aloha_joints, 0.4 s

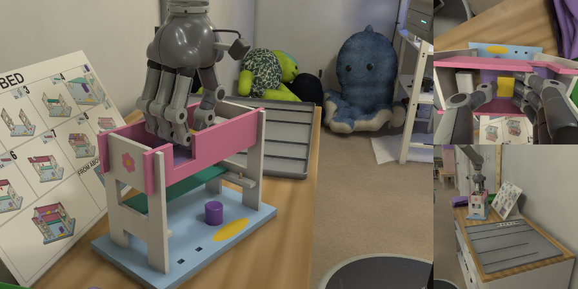R joints -49 51 -16 82 1 57 -47, 568 398 195, 2 0 -100, 50 87 1, 30, tips 0 -28 175, 30 23 177, 0 26 178, -30 23 177. Torso joints 836. Base. Camera 415 998 429, 16 -91 -39, -98 -18 1
[-0.857, 0.883, -0.287, 1.433, 0.017, 0.989, -0.826, 0.20, 0.000, -0.028, 0.175, 0.030, 0.023, 0.177, 0.000, 0.026, 0.178, -0.030, 0.023, 0.177, 0.836, 0.000, 0.000, 0.000]

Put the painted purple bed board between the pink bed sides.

[-0.855, 0.890, -0.285, 1.432, 0.021, 0.979, -0.824, 0.10, 0.000, -0.009, 0.168, 0.030, 0.016, 0.175, 0.000, 0.012, 0.173, -0.030, 0.014, 0.174, 0.836, 0.000, 0.000, 0.000]
